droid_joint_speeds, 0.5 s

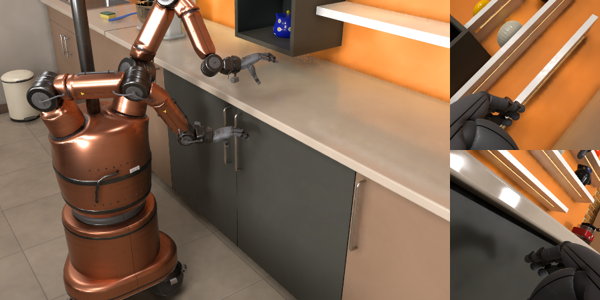R joints -50 94 10 80 -11 -52 6, 290 458 783, 2 73 -69, 58 55 60, 81, tips 13 -10 103, 18 89 104, 3 90 105, -11 90 102. L joints 14 7 -16 131 47 -74 -33, 356 551 1066, 19 72 -67, -16 -65 -75, 81, tips 13 11 103, 17 -89 104, 3 -90 105, -11 -90 102. Torso joints 64. Camera 1790 -591 1685, -74 49 -46, 56 83 -2

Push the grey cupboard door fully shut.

[0.11, -0.16, -0.04, 0.34, -0.08, -0.17, 0.01, 0.00, 0.000, 0.000, 0.000, 0.000, 0.000, 0.000, 0.000, 0.000, 0.000, 0.000, 0.000, 0.000, 0.00, 0.00, 0.00, 0.00, 0.00, 0.00, 0.00, 0.00, 0.000, 0.000, 0.000, 0.000, 0.000, 0.000, 0.000, 0.000, 0.000, 0.000, 0.000, 0.000, 0.000]
